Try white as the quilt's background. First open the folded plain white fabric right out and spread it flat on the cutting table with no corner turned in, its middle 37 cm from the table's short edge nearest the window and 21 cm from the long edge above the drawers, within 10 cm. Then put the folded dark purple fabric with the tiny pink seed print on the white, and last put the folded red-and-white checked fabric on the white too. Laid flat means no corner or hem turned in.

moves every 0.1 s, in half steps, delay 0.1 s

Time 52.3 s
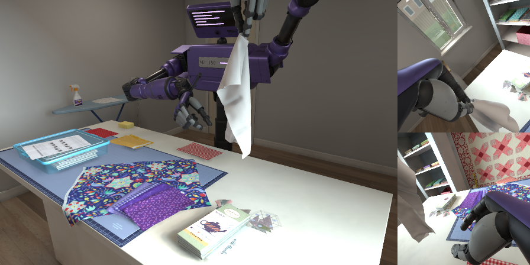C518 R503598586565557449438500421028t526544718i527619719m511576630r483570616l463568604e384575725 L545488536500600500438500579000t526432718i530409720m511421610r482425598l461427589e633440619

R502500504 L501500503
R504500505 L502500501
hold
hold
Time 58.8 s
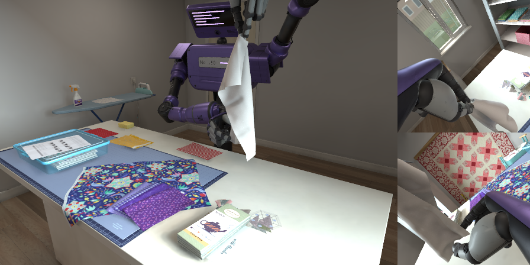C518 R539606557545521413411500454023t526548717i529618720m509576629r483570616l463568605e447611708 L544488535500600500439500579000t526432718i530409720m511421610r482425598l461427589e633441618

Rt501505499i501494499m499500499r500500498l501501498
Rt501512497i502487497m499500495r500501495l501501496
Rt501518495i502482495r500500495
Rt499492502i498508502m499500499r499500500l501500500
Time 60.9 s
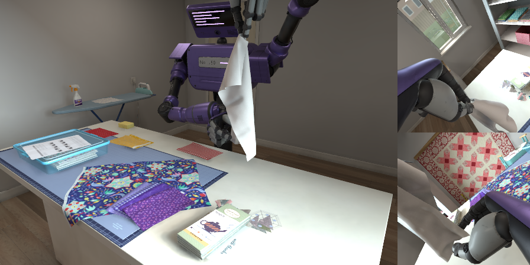C518 R539606557545521413411500454022t526548718i534616720m505576630r482571615l463569604e447611708 L544488535500600500439500579000t526432718i530409720m511421610r482425598l461427589e633441618

R500498500i498499500
Rt500505500m499500500
R499498502t500505500i500499500
R499498502t500505500i500498500m498501500
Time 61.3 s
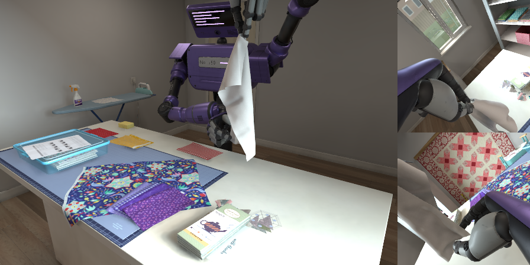C518 R539606557545521413411500454015t526555718i533615720m506575630r482571615l463569604e447611708 L544488535500600500439500579000t526432718i530409720m511421610r482425598l461427589e633441618

R499498502t500505500i500498500
R499498502t500505500i500498500m498501501
R497498501t500505500i500498500
Rt500505500i500503500
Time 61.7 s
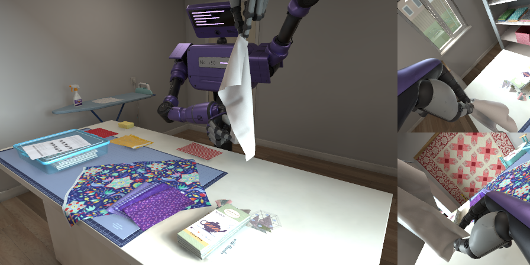C518 R538606557545521413411500454008t527561718i535614720m504576629r482571615l463569604e446611708 L544488535500600500439500579000t526432718i530409720m511421610r482425598l461427589e633441618

R499498502t500505500
Rt499504499i499503499
Rt500504500i499504500m499500500
R502498501t500504500i499505500
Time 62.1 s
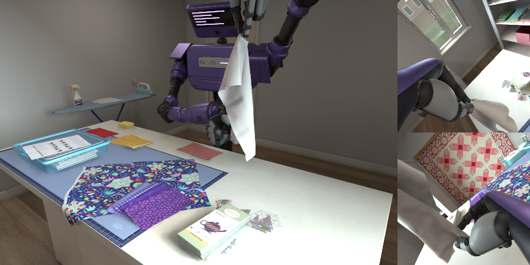C518 R538606556545521413411500454003t526567717i535617719m504576630r482571616l463569604e446611708 L544488535500600500439500579000t526432718i530409720m511421610r482425598l461427589e633441618

Ri499506500
Rt500504500i499505500
Rt500502499i499499499m499500500
Rt500499500i499504500
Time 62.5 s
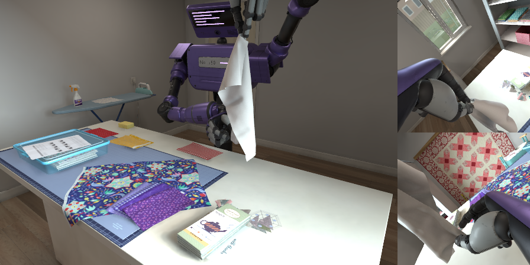C518 R538606556545521413411500454002t527571718i536624720m504576630r482571615l463569604e446611708 L544488535500600500439500579000t526432718i530409720m511421610r482425598l461427589e633441618

Rt500501500i499501500
hold
Ri499500500
hold
